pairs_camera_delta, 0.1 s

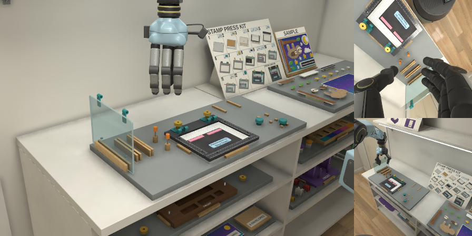R -25 -96 1031, -2 94 33, -7 33 -94, 58, tips 0 -50 176, 30 33 178, 0 32 178, -30 36 178. Base. Camera 1439, 3 -90 -43

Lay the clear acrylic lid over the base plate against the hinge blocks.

position x=-38 y=+5 z=-12 rotation rx=-0.7 ry=+9.7 rz=+5.2 grip=-21 thumb thumb_x=+0 thumb_y=+12 thumb_z=+0 index index_x=+0 index_y=-12 index_z=+0 middle middle_x=+0 middle_y=-12 middle_z=+0 ring ring_x=+0 ring_y=-12 ring_z=+0 | base forward=+0 left=+0 turn_left=+0.0
